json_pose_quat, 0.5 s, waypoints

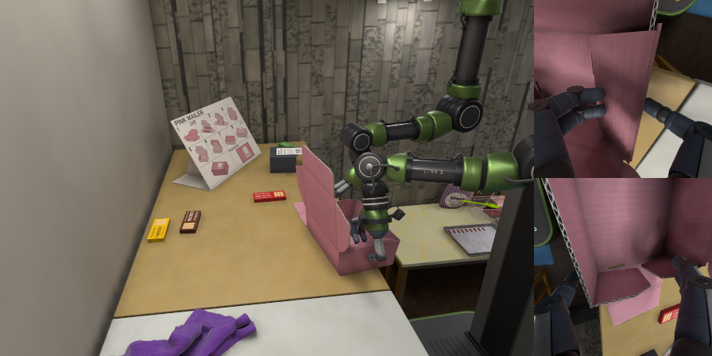R 450 -182 52, 37 5 -93, 92 11 38, 126, tips 0 -70 145, 12 74 146, -12 80 143. L 469 27 46, 6 -22 -97, -10 97 -22, 42, tips 0 31 129, 12 -29 126, -12 -27 126. Base. Camera 809 766 643, -11 -90 -43, -99 14 -4
{"right": {"position": [0.450, -0.182, 0.052], "rotation": [0.128, 0.651, 0.734, 0.144], "gripper": 0.126, "thumb": [0.000, -0.070, 0.145], "index": [0.012, 0.074, 0.146], "middle": [-0.012, 0.080, 0.143]}, "left": {"position": [0.469, 0.027, 0.046], "rotation": [0.026, -0.052, 0.992, -0.110], "gripper": 0.042, "thumb": [0.000, 0.031, 0.129], "index": [0.012, -0.029, 0.126], "middle": [-0.012, -0.027, 0.126]}, "base": [0.000, 0.000, 0.000]}

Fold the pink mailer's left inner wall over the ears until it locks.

{"right": {"position": [0.451, -0.165, 0.054], "rotation": [0.124, 0.731, 0.662, 0.111], "index": [0.012, 0.073, 0.147], "middle": [-0.012, 0.075, 0.146]}, "left": {"position": [0.468, 0.030, 0.043], "rotation": [0.024, -0.052, 0.993, -0.105], "gripper": 0.039, "thumb": [0.000, 0.029, 0.129], "index": [0.012, -0.027, 0.129], "middle": [-0.012, -0.026, 0.129]}}
